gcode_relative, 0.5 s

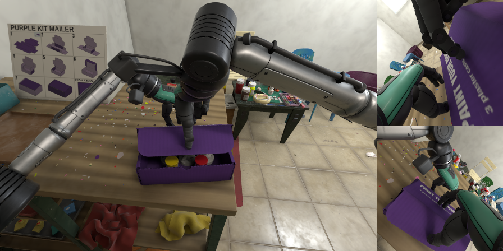R 491 -5 951, -7 0 -100, 99 11 -7, 71, tips 15 3 124, 24 89 125, 7 89 125, -10 40 66, -21 39 59. L 618 5 865, 2 -13 -99, -17 98 -14, 42, tips 14 -18 124, 23 -75 126, 6 -75 125, -10 -41 66, -22 -40 59. Base. Head -2 26. Camera 198 -2 1206, 77 -3 -64, -3 -100 1

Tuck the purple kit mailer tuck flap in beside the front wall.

T1 G91 G1 X11.5 Y-0.2 Z-20.1 A0.4 B-6.1 C0.1 S69.2
T2 G91 G1 X-1.2 Y-0.5 Z-1.5 A0.0 B0.0 C0.0 S41.7
